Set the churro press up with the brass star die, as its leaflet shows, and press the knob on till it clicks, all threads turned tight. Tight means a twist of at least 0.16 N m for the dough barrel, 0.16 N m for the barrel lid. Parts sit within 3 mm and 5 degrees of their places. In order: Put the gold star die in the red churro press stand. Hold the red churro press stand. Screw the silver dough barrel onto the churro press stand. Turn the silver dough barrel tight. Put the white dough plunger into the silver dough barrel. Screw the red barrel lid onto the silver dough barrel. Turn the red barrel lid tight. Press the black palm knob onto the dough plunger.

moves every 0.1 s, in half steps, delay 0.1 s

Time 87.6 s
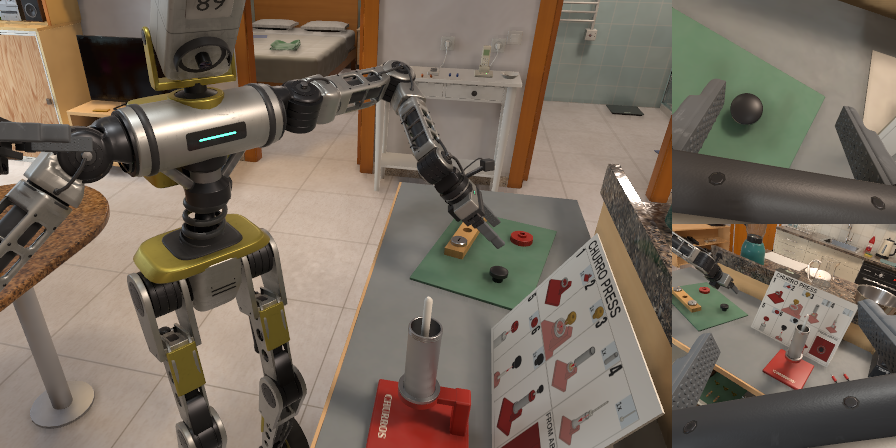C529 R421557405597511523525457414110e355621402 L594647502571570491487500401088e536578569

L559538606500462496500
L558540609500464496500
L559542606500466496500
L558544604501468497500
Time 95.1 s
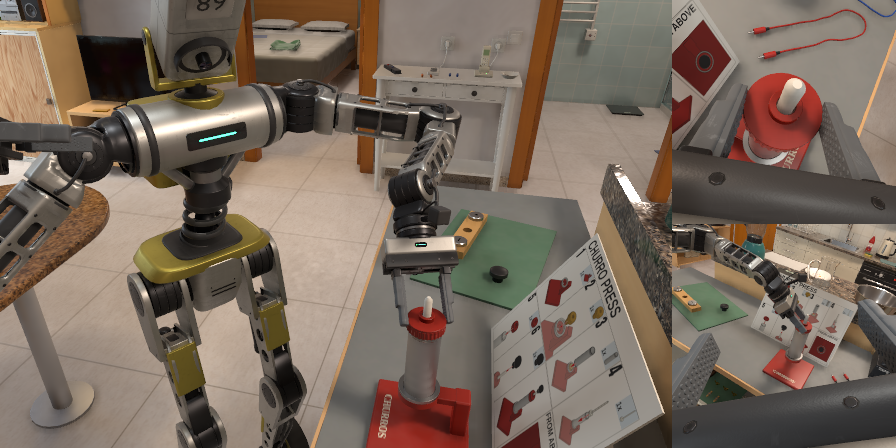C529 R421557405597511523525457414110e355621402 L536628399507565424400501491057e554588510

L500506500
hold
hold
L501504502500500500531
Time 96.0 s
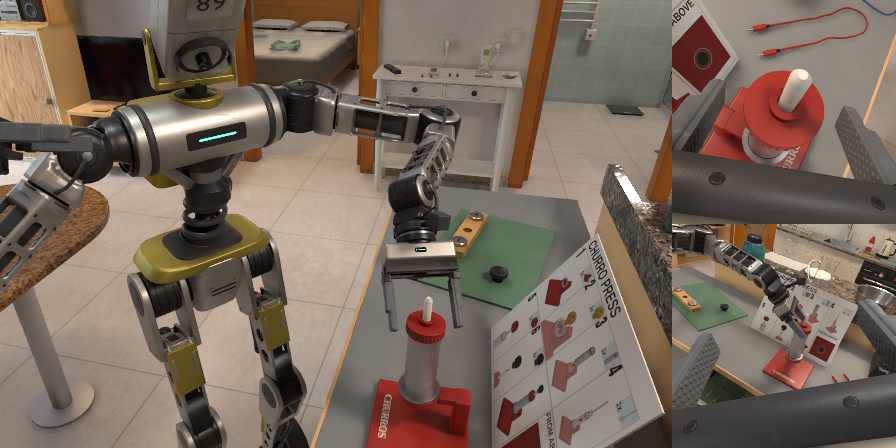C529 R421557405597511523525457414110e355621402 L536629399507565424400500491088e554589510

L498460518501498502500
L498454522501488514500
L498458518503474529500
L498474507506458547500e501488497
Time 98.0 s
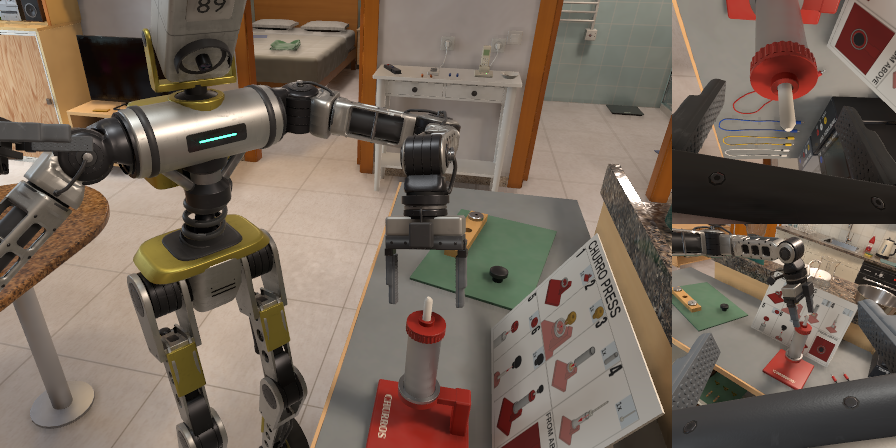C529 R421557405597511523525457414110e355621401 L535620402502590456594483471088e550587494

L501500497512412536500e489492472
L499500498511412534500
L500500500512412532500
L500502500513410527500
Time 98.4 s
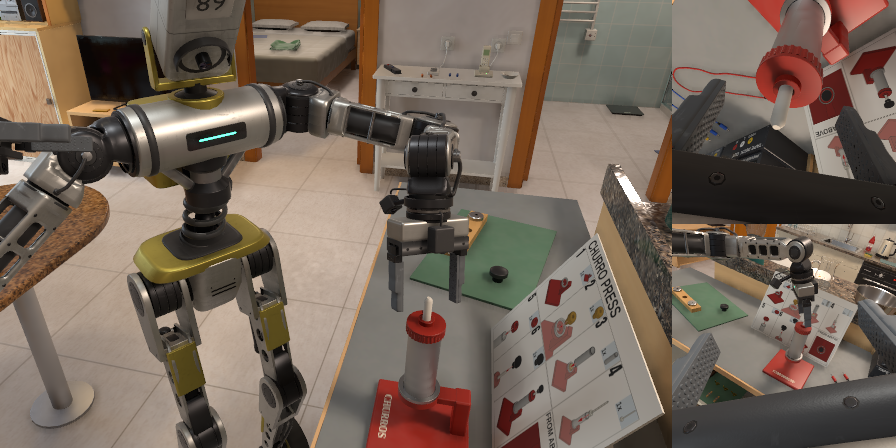C529 R421557405597511523525457414110e355621402 L535620402502595467589514543088e548587488

L499500498512410525500
L499500498511408523500
L500502500512408521500e488494479
L501500497512408519500
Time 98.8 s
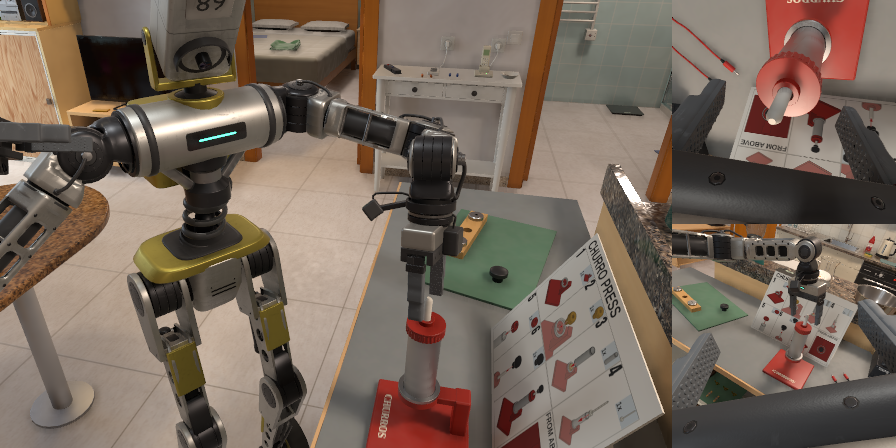C529 R421557405597511523525457414110e355621402 L535620402501598478537520591088e545587482

L501498497513408516500
L499500498514406514500
L499502498513406510500
L501502497513406506500e482492477
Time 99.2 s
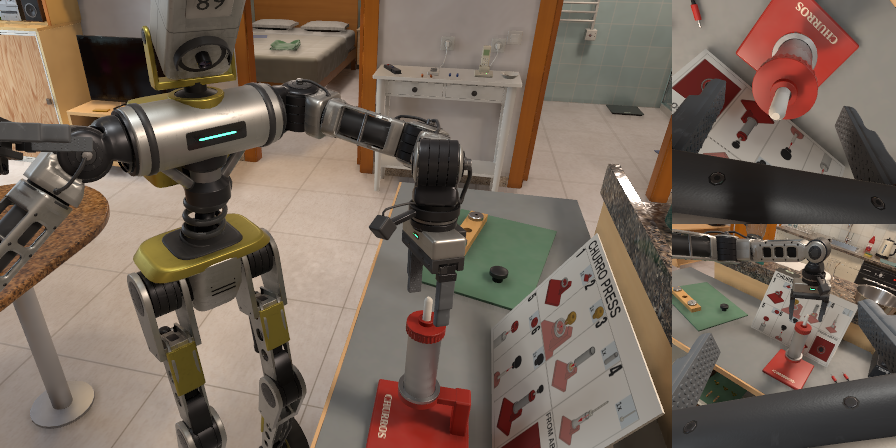C529 R421557405597511523525457414110e355621402 L535620401500599489466510593088e541586476

L501504497513410506500
L501524497510430503500
L499548498506454500500
L500550500503478501500
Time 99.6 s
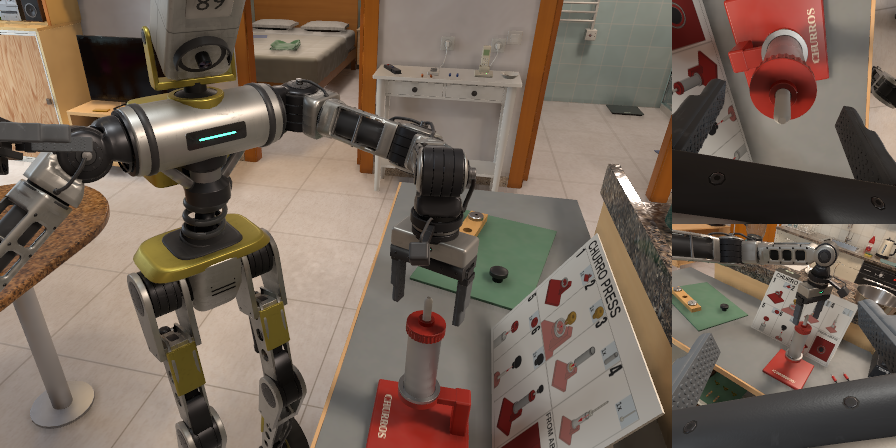C529 R421557405597511523525457414110e355621402 L535622401500600498416501555088e537586471

L502536499500494500500
L502518499
hold
hold
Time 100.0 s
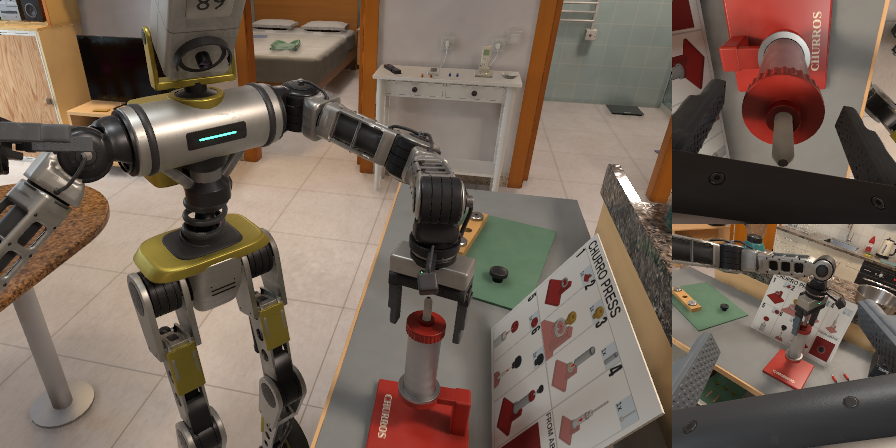C529 R421557405597511523525457414110e355621402 L536631401500600500411500546088e536590471

hold
L500500500500500500460
L500500500500500500460
L500500500500500500460
L498500501500500500460
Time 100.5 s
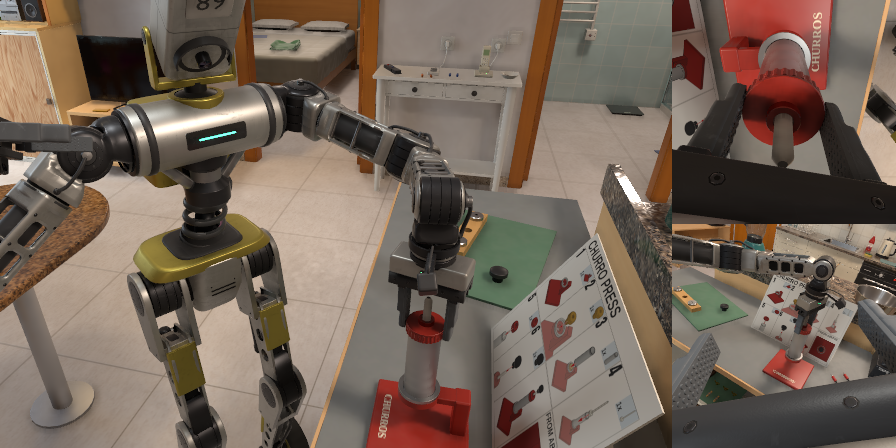C529 R421557405597511523525457414110e355621402 L536631401501600500411501546058e536590471

L498500501500500500490
L498500501500500500490
L500500500500524500490
L500502500500570500500
L500504500500600500500e505488502
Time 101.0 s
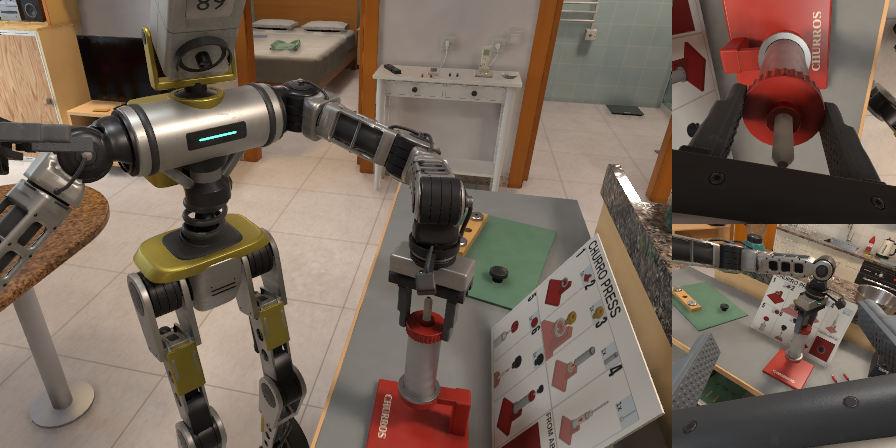C529 R421557405597511523525457414110e355621402 L536631401501600500415501552057e536590471

L500504500500608500500
L502504499500608500500
L502504499502608499500
L502504499502608499500
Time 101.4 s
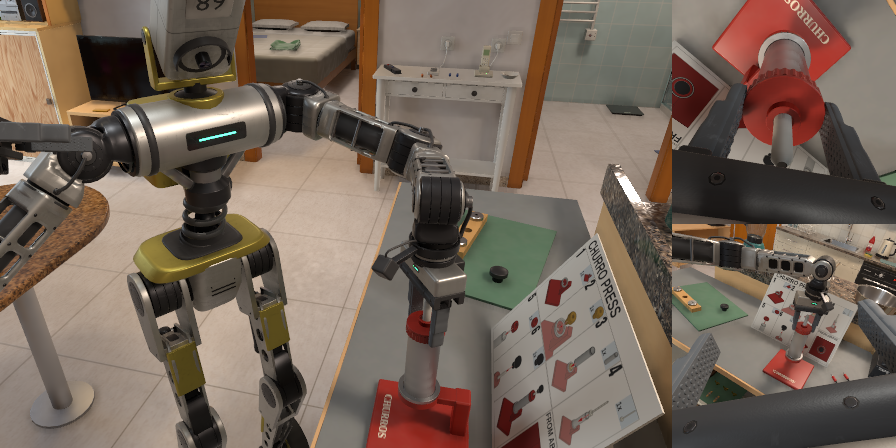C529 R421557405597511523525457414110e355621402 L535631401500600500467501594057e537588472

L503504497502608499500
L503504497502608499500e500488500
L503504497501608497500
L503504497501608497500
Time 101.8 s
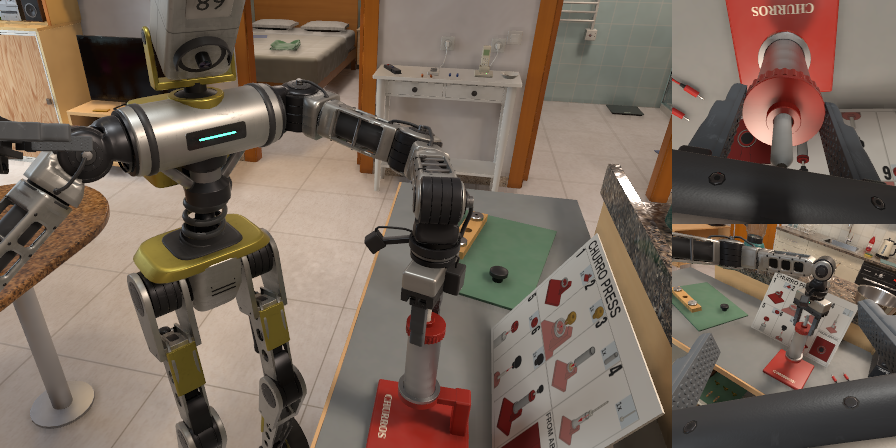C529 R421557405597511523525456414110e355621402 L536631401500600500556500583057e538587472

L502502495501610497500
L500502496499610498500
L500502496499608498500
L500502496499608498500e500492500
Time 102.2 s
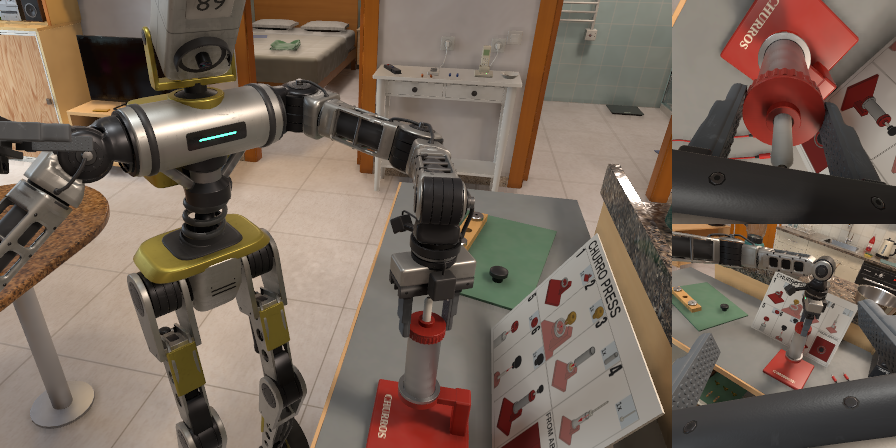C529 R421557405597511523525456414110e355621402 L536631401499600500599501514057e538586472

L500502494499610498500
L498502494499610498500
L498502494499608498500
L499502496499608498500e502490499
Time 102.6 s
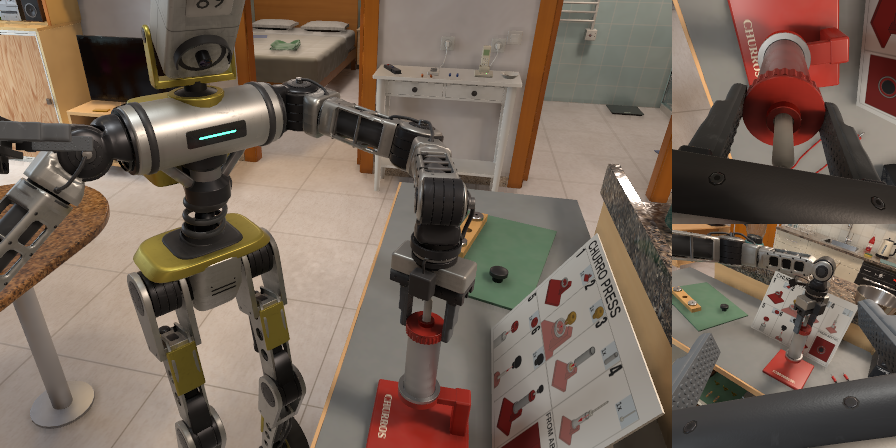C529 R421557405597511523525456414110e356621402 L536631401500600500577501437057e538585472

L497502497497610499500
L497502497497610499500
L497502497497610499500
L497502497498608501500
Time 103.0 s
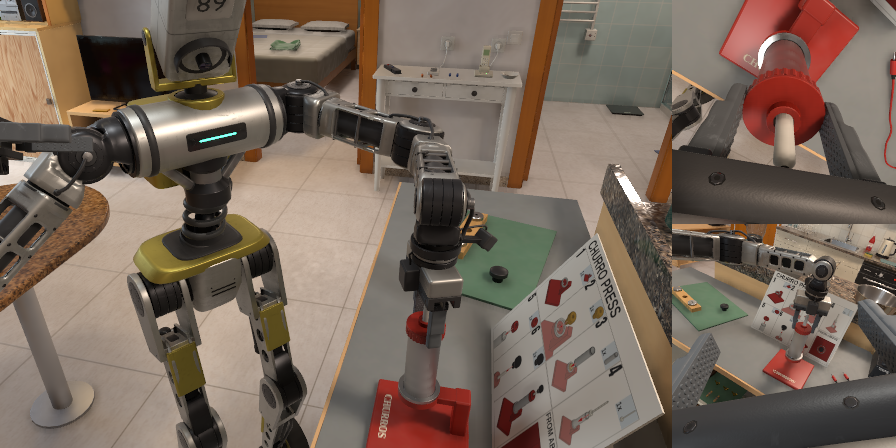C529 R421557405597511523525457414110e355621402 L536631401500600501505501400057e538583472

L497502499500608500500
L497502499500610500500e501494504
L497502499500610500500
L498502501500584500500
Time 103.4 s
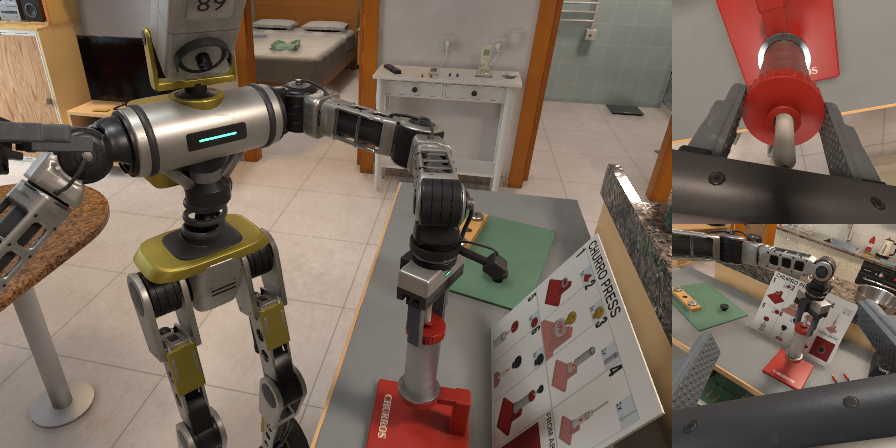C529 R421557405597511523525457414110e355621402 L536631401501600500430501429057e538583472

L498502501500540500500
hold
hold
L498502501500500500513
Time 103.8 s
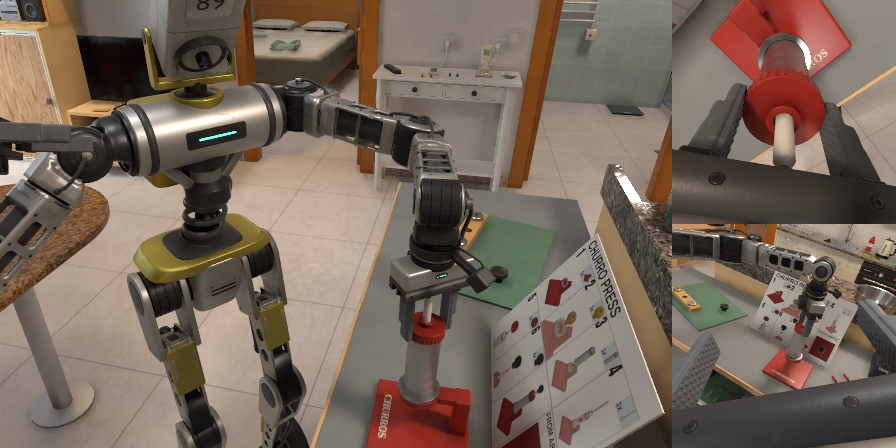C529 R421557405597511523525457414110e355621402 L536631401501600500408501460057e538583472

hold
hold
hold
L500500500500492500500
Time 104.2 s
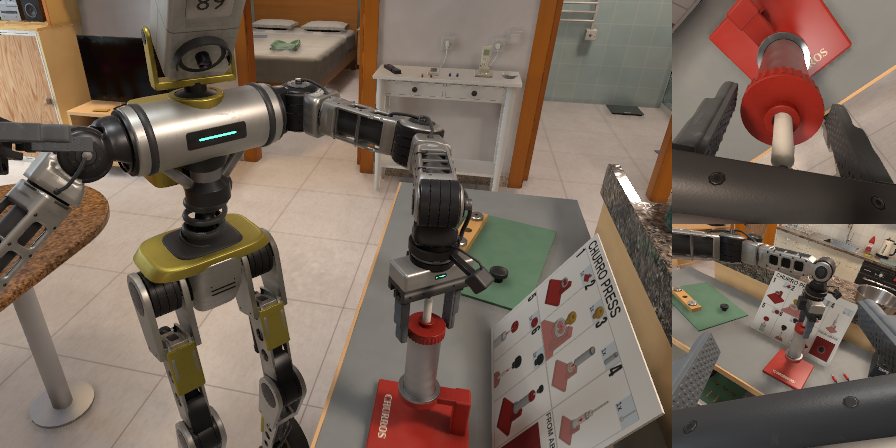C529 R421557405597511523525457414110e355621402 L536632401501600500408501461070e538583473

L500498500500452500500
L500498500498412501500
L500500500498396501500e502498499
L502500499500392500500
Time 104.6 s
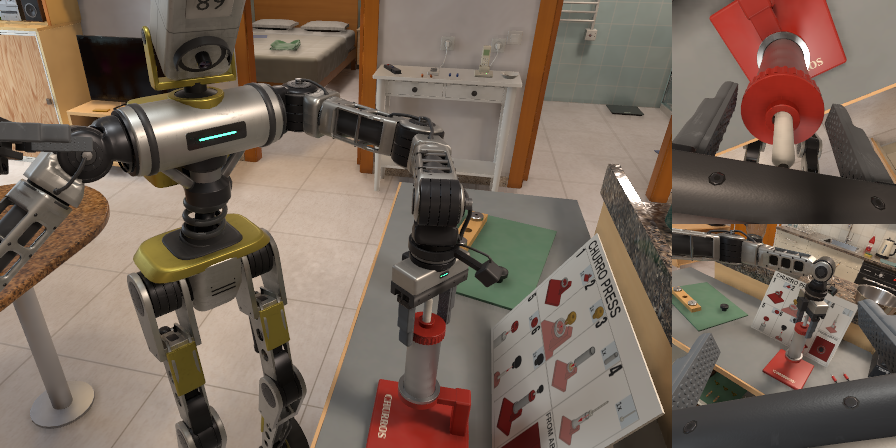C529 R421557405597511523525457414110e355621402 L535631401500600500427500431070e538583473

L502498499500390500500
L500500500500392500500
L500500500500392500500
L500500500500392500500e499498498
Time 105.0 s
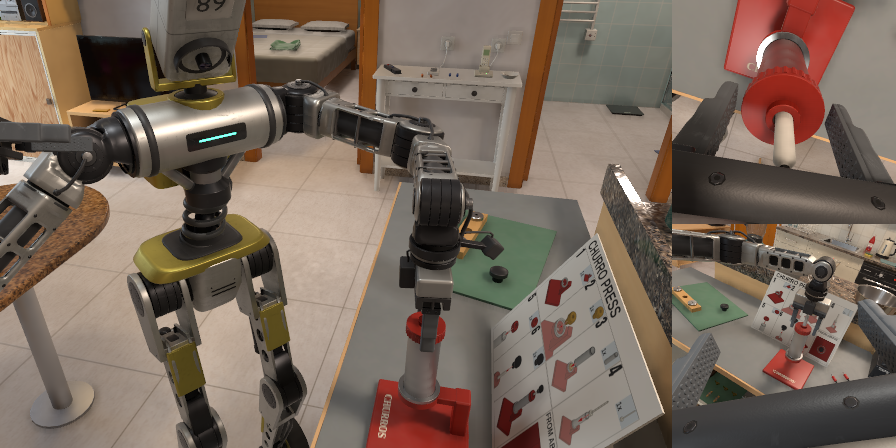C529 R421557405597511523525457414110e355621402 L536631401501600500491500400070e538584472

L500500500498392501500
L500500500498390501500
L500500500500390500500
L500500500500392500500
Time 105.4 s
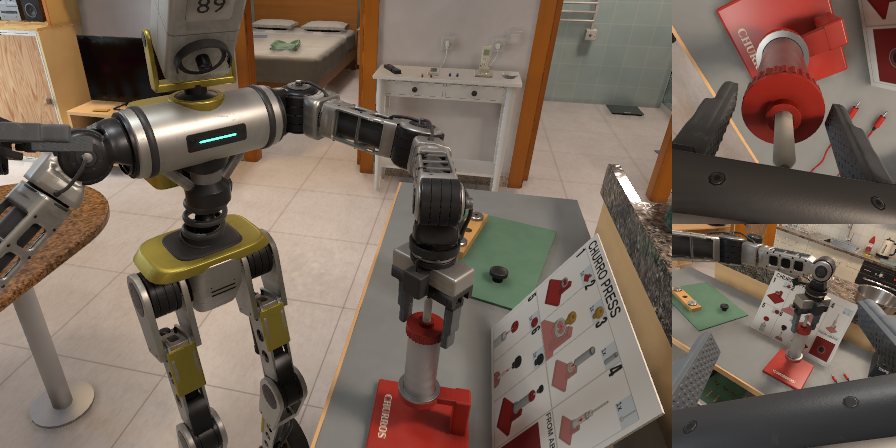C529 R421557405597511523525457414110e355621401 L536631401501600499575499434070e538584473

L500500500500392500500e498502501
L500500500498392501500
L500500500498392501500
L501502502501392502500e500504500
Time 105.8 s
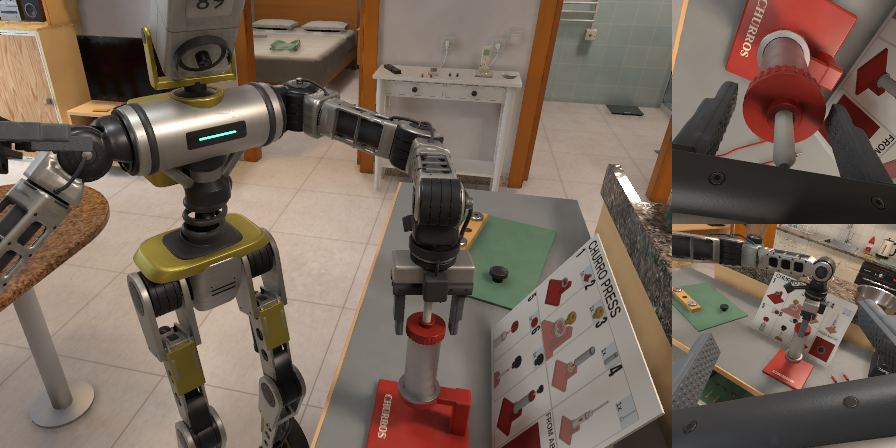C529 R421557405597511523525456414110e356621402 L536631400501600499599499510070e538585472

L498500501501392502500
L499498498500390500500
L500498500500390500500
L500500500498400501500e501504504
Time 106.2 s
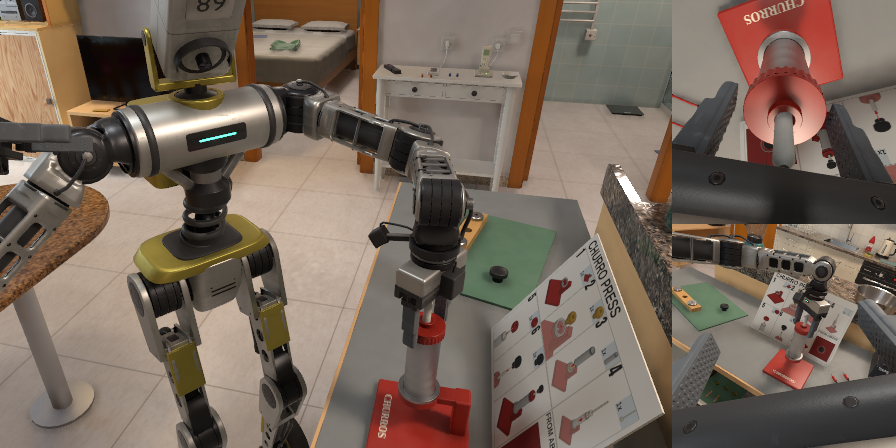C529 R421557405597511523525457414110e355621402 L536631401500600500560500580070e537587472

L500502500500438500500
L500500500500478500500
hold
hold
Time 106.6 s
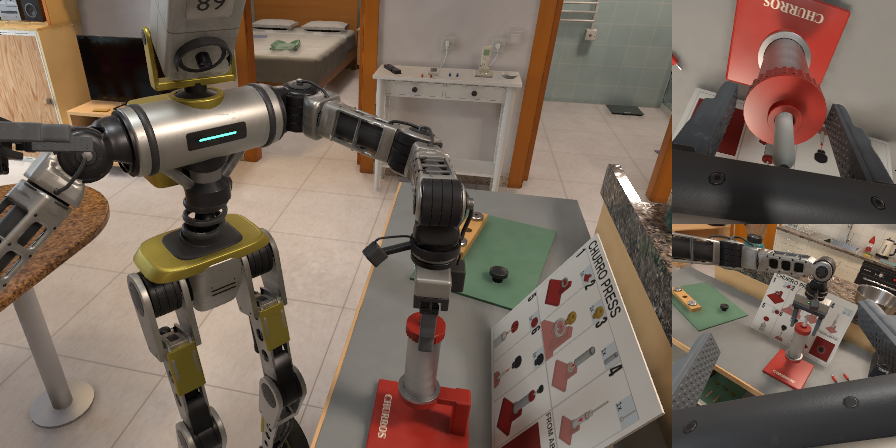C529 R421557405597511523525457414110e355621402 L536631401500600500515500599070e537587472

L500500500500502500460
L500500500500500500460
L500500500500500500460
L499500498500500500490
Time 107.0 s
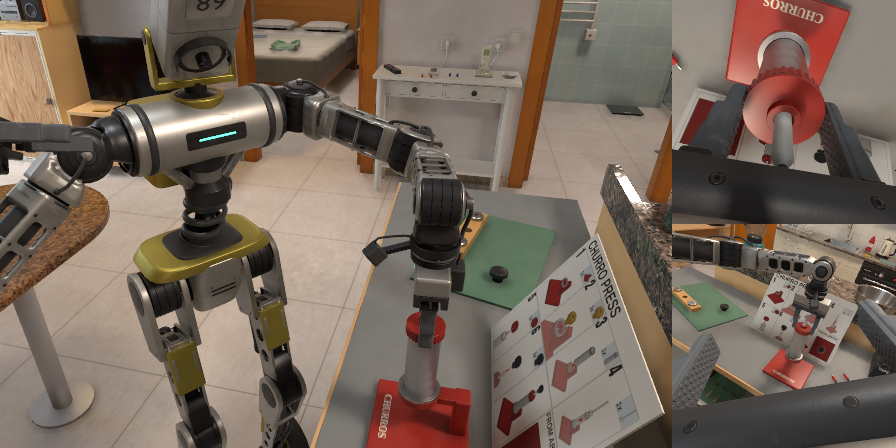C529 R421557405597511523525457414110e355621402 L536631401500600500515500599057e537587472

L499500498500508500490
L499500498500546500490
L499502498500588500500
L499502498500606500500
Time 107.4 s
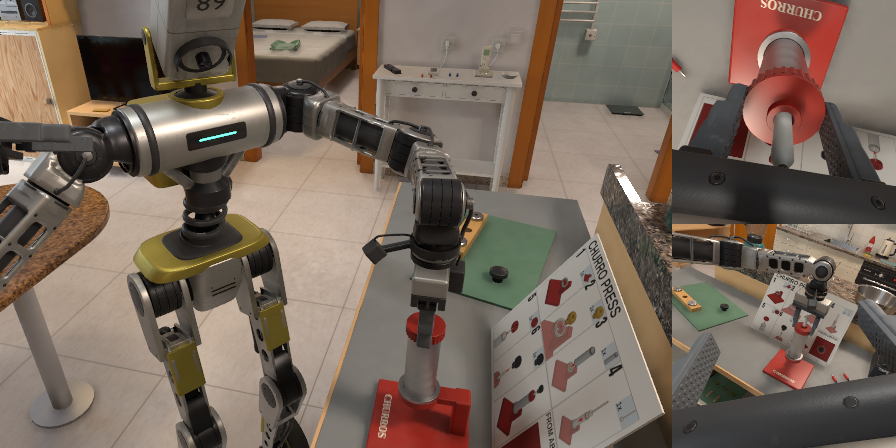C529 R421557405597511523525457414110e355621402 L536631401500600500522500598057e537587472

L499502498500610500500e503488501
L499502498500610500500
L499502498500610500500
L499502498500610500500
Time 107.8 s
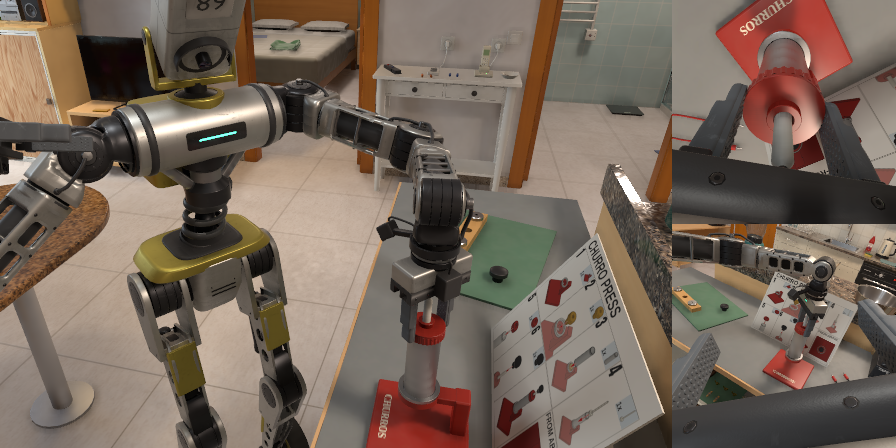C529 R421557405597511523525456414110e355621402 L536631401500600500590500544057e538585472

L499502498500610500500
L499502498499610498500
L499502498499610498500e502492499
L499502496499610498500
